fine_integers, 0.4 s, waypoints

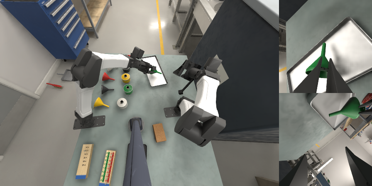R 279 -324 121, 84 19 -51, 10 86 50, 75. L 358 -178 86, 17 -74 -65, -60 45 -66, 14. Camera -96 -8 626, 47 -6 -88, -12 -99 0
27938,-32374,12146,4168,21044,5012,7500,35807,-17838,8649,9880,-25763,12527,1415

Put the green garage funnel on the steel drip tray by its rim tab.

27938,-32373,12146,4167,21045,5012,7500,35661,-17687,7170,9624,-25741,12722,926
